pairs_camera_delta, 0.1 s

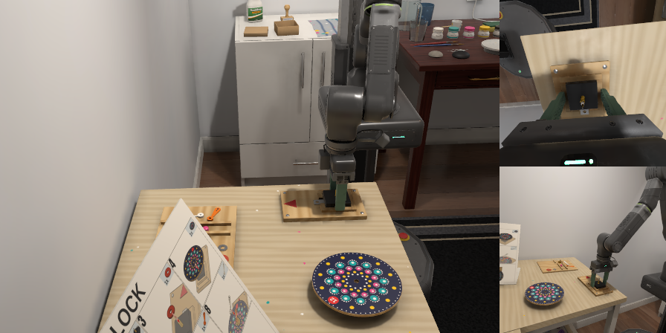R 199 65 1161, 3 86 51, 2 51 -86, 68. Camera 686, -3 -86 -51

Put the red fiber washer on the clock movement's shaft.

position x=-2 y=-18 z=-11
